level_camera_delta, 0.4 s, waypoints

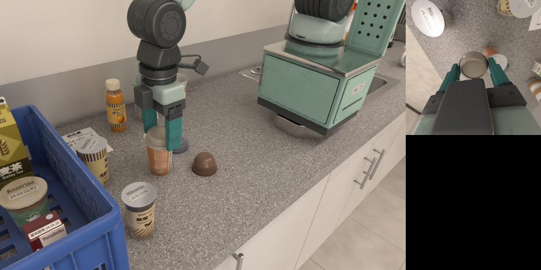R -69 341 504, 0 100 0, -67 0 75, 69. Camera 492, 3 56 83, 100 -5 0

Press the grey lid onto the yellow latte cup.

R403497505500500501492
